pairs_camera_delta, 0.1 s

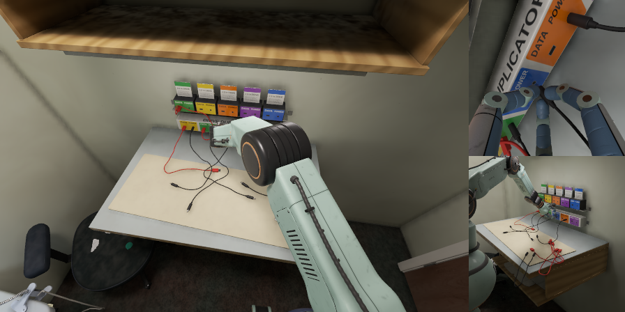R -15 -95 925, 14 -10 98, -12 99 12, 11, tips 0 -19 147, 11 -1 143, -10 -1 143. Base. Head 8 50. Camera 1554, 0 -64 -77

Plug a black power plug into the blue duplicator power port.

position x=+0 y=-4 z=+2 rotation rx=+0.1 ry=-0.1 rz=+0.0 grip=-2 thumb thumb_x=+0 thumb_y=+0 thumb_z=+0 index index_x=-19 index_y=-1 index_z=-11 middle middle_x=+20 middle_y=-3 middle_z=-12 | base forward=+0 left=+0 turn_left=+0.0
